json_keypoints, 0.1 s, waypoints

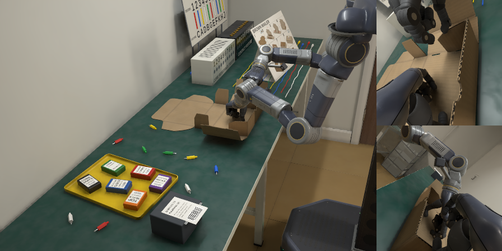R 458 -49 81, 12 46 -88, -9 89 45, 29, tips 13 16 107, 16 78 107, 6 43 74, -10 40 66, -21 39 60. L 485 40 -1, 0 0 -100, -64 77 0, 29, tips 16 -16 107, 16 -77 108, 6 -43 74, -10 -40 66, -21 -39 60. Base. Camera -7 1482 858, 40 -77 -50, -90 -43 -5
{"right": {"points": [443.6, -104.0, 186.8, 460.2, -71.0, 70.1, 455.9, -27.3, 92.1], "thumb": [12.9, 16.5, 106.7], "index": [16.3, 77.6, 107.2], "middle": [6.0, 43.4, 74.1], "ring": [-9.8, 40.1, 66.1], "little": [-21.3, 39.1, 59.6]}, "left": {"points": [484.6, 39.9, 119.3, 469.1, 58.8, -0.8, 500.9, 20.8, -0.6], "thumb": [15.9, -15.8, 106.8], "index": [16.0, -77.2, 107.5], "middle": [6.0, -43.5, 74.2], "ring": [-10.1, -40.0, 66.0], "little": [-21.3, -39.0, 59.7]}, "base": [0.0, 0.0, 0.000]}

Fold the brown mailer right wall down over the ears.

{"right": {"points": [447.4, -103.6, 198.7, 463.5, -70.6, 81.8, 459.1, -26.4, 104.3], "thumb": [14.9, 14.5, 106.6], "index": [16.3, 77.8, 107.3], "middle": [7.0, 43.4, 74.2], "ring": [-10.0, 40.1, 67.0], "little": [-21.8, 39.1, 59.5]}, "left": {"points": [482.9, 41.4, 108.5, 466.5, 60.7, -11.7, 500.2, 20.8, -11.3], "thumb": [15.9, -13.3, 107.7], "index": [15.7, -78.2, 107.7], "middle": [6.0, -43.5, 73.7], "ring": [-10.4, -40.0, 65.9], "little": [-21.0, -39.0, 60.1]}, "base": [0.3, -0.7, 0.000]}
